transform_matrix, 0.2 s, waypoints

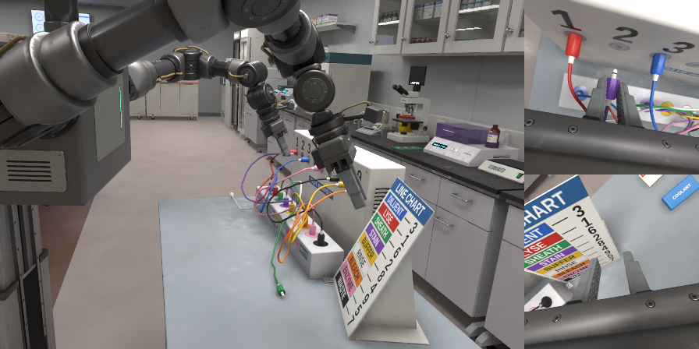R 614 -174 292, 44 -16 -88, -34 -94 0, 32. L 576 527 231, 46 8 -89, 17 -99 0, 15. Base. Camera 373 -883 519, 8 96 -25, 100 -8 5
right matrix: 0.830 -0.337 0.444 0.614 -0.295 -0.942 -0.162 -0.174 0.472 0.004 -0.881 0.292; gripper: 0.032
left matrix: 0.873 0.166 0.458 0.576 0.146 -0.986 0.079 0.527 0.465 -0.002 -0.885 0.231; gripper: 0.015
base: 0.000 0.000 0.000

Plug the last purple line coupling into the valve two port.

right matrix: 0.831 -0.337 0.443 0.614 -0.295 -0.942 -0.162 -0.174 0.472 0.004 -0.882 0.292
left matrix: 0.870 0.174 0.461 0.584 0.152 -0.985 0.084 0.529 0.468 -0.003 -0.883 0.224; gripper: 0.000
